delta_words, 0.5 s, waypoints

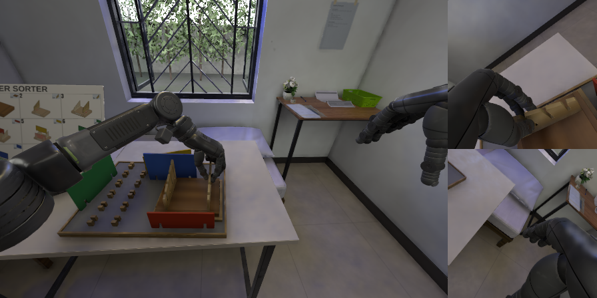R 293 157 241, 0 100 0, -12 0 99, 96, tips 15 -12 123, 21 106 124, 4 106 125, -13 107 122, -28 104 102. L -28 337 377, 4 100 -7, -100 3 -6, 3, tips 15 -35 124, 28 -53 126, 8 -54 125, -10 -43 56, -22 -42 50. Base. Camera 433, 2 54 84, 100 -3 0

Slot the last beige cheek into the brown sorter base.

R up 1 near 1 L right 1 up 15 ccw 3 open 17t500506500i498489499m499491500r500502505l501502505 B500500500
